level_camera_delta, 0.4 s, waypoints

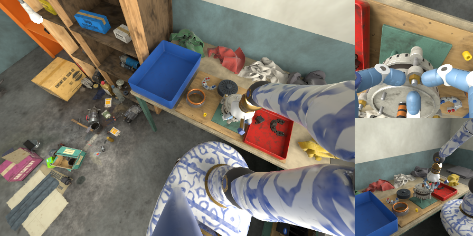R 263 570 262, 10 98 18, -74 -5 67, 23, tips 0 -20 133, 16 10 132, -17 9 133. Base. Camera 711, 0 92 40, 100 0 0

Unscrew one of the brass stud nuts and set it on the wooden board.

R500505500511609520499t500500500i500500500m500500500 B500500500
